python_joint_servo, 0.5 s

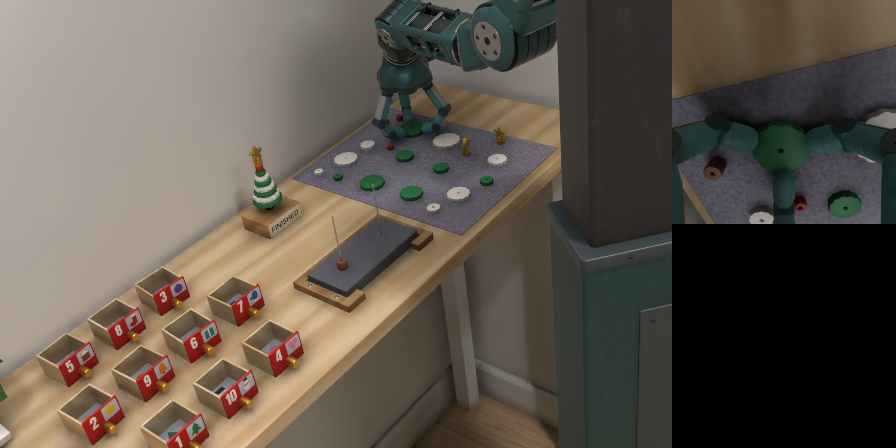R joints -25 19 67 -22 -52 -144, 518 170 854, 0 0 -100, -100 4 0, 39, tips 0 -31 136, 24 14 137, -22 13 137. Torso joints 813. Base. Camera -827 353 1592, 83 -1 -55, -13 -98 -17
arm.servo_j([-0.441, 0.339, 1.166, -0.393, -0.903, -2.508])
arm.gripper.move(0.039)
arm.move_thumb(0.000, -0.031, 0.136)
arm.move_index(0.024, 0.014, 0.137)
arm.move_middle(-0.022, 0.013, 0.137)
torso.move(0.813)
base.move(0.000, 0.000, 0.000)

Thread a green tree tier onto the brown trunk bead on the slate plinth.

arm.servo_j([-0.510, 0.245, 1.464, -0.367, -1.104, -2.560])
arm.gripper.move(0.023)
arm.move_thumb(0.000, -0.030, 0.136)
arm.move_index(0.020, 0.011, 0.134)
arm.move_middle(-0.019, 0.010, 0.134)
